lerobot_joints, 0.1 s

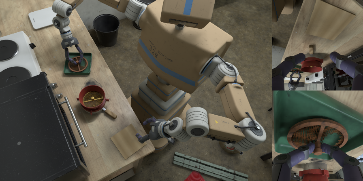R joints 124 76 -126 97 -60 33 -43, 388 -390 832, 15 55 -82, -95 32 4, 7, tips 0 -12 146, 0 12 146. L joints 109 49 -82 104 -71 23 -9, 436 184 951, 15 -55 -82, 96 27 0, 46, tips 0 31 146, 0 -31 146. Torso joints 369. Base. Camera 698 358 1823, -38 -33 -87, -72 69 5
{"right_j1.pos": 123.9, "right_j2.pos": 75.8, "right_j3.pos": -125.6, "right_j4.pos": 97.0, "right_j5.pos": -59.6, "right_j6.pos": 33.4, "right_j7.pos": -43.3, "right_grip.pos": 6, "right_thumb_x.pos": 0.0, "right_thumb_y.pos": -11.8, "right_thumb_z.pos": 145.5, "right_index_x.pos": 0.0, "right_index_y.pos": 12.0, "right_index_z.pos": 145.9, "left_j1.pos": 108.9, "left_j2.pos": 49.4, "left_j3.pos": -81.6, "left_j4.pos": 104.4, "left_j5.pos": -71.4, "left_j6.pos": 23.2, "left_j7.pos": -8.7, "left_grip.pos": 36, "left_thumb_x.pos": 0.0, "left_thumb_y.pos": 31.2, "left_thumb_z.pos": 145.7, "left_index_x.pos": 0.0, "left_index_y.pos": -31.0, "left_index_z.pos": 146.2, "t1.pos": 368.9, "forward.pos": 0.0, "left.pos": 0.0, "turn_left.pos": 0.0}

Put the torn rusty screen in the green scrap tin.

{"right_j1.pos": 123.0, "right_j2.pos": 76.2, "right_j3.pos": -125.7, "right_j4.pos": 97.4, "right_j5.pos": -58.5, "right_j6.pos": 32.8, "right_j7.pos": -43.4, "right_grip.pos": 0, "right_thumb_x.pos": 0.0, "right_thumb_y.pos": -5.8, "right_thumb_z.pos": 143.5, "right_index_x.pos": 0.0, "right_index_y.pos": 0.3, "right_index_z.pos": 141.0, "left_j1.pos": 108.8, "left_j2.pos": 49.4, "left_j3.pos": -81.6, "left_j4.pos": 104.4, "left_j5.pos": -71.3, "left_j6.pos": 23.2, "left_j7.pos": -8.8, "left_grip.pos": 36, "left_thumb_x.pos": 0.0, "left_thumb_y.pos": 31.3, "left_thumb_z.pos": 145.7, "left_index_x.pos": 0.0, "left_index_y.pos": -31.2, "left_index_z.pos": 146.2, "t1.pos": 369.0, "forward.pos": 0.0, "left.pos": 0.1, "turn_left.pos": 0.0}
